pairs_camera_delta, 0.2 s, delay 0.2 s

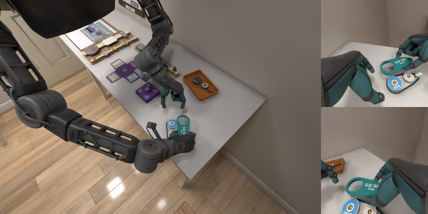R 91 104 625, 12 -14 98, 99 5 -12, 25, tips 15 20 124, 15 73 125, 6 46 63, -10 43 56. L 54 -5 671, 1 82 58, -100 -4 7, 40, tips 15 -9 125, 15 -84 125, 6 -44 74, -10 -40 66. Camera 631, -6 -55 -83

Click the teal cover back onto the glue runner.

R: position x=-8 y=+1 z=+2 rotation rx=+0.0 ry=-0.3 rz=-0.4 grip=-15 thumb thumb_x=+2 thumb_y=+18 thumb_z=-4 index index_x=+2 index_y=-19 index_z=-5 middle middle_x=+0 middle_y=+0 middle_z=+0 ring ring_x=+0 ring_y=+0 ring_z=-1 | L: position x=+0 y=+1 z=+0 rotation rx=-0.1 ry=+0.0 rz=+0.0 grip=-7 thumb thumb_x=+0 thumb_y=-7 thumb_z=+0 index index_x=+0 index_y=+10 index_z=+0 middle middle_x=+0 middle_y=+0 middle_z=+0 ring ring_x=+0 ring_y=-1 ring_z=-1
